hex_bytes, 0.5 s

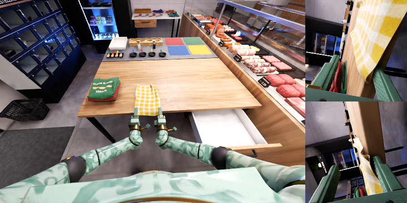R 50 613 391, -5 9 99, 1 100 -9, 56. L -112 613 389, -5 11 99, 1 99 -11, 55. Base. Head -4 52. Camera 1438, 0 78 62, 100 0 0

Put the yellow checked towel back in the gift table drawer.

8037F484D8008008007CC8047F0820800800800802800800800800800
